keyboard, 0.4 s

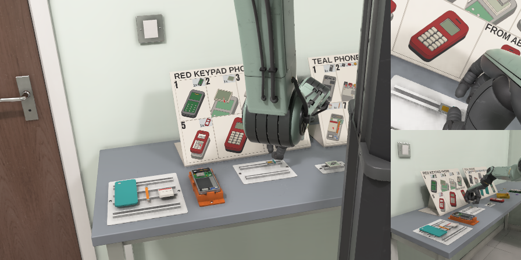R 200 522 1072, -19 98 -2, -9 0 100, 9, tips 22 36 129, 24 76 130, 8 52 89, -13 49 80. Base. Camera 1350, -2 37 93, 100 6 0

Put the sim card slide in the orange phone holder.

> a2 f16 s1 q1
